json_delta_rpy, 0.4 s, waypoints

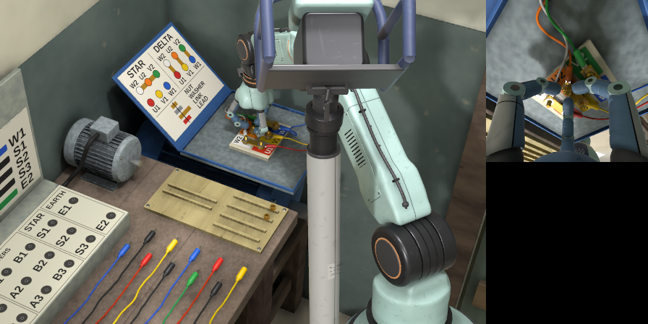R 588 60 27, 1 0 -100, -50 -87 -1, 21, tips 0 -19 133, 17 8 133, -14 11 133. Base. Camera -847 685 1344, 68 -28 -67, -37 -93 2

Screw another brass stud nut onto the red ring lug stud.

{"arm": {"position": {"x": 0.5, "y": -0.1, "z": 0.4}, "rotation": {"roll": 0.0, "pitch": 0.0, "yaw": 4.9}, "thumb": {"thumb_x": 0.0, "thumb_y": 0.5, "thumb_z": -0.3}, "index": {"index_x": -1.0, "index_y": 1.4, "index_z": -0.2}, "middle": {"middle_x": -0.9, "middle_y": -0.7, "middle_z": -0.4}}}
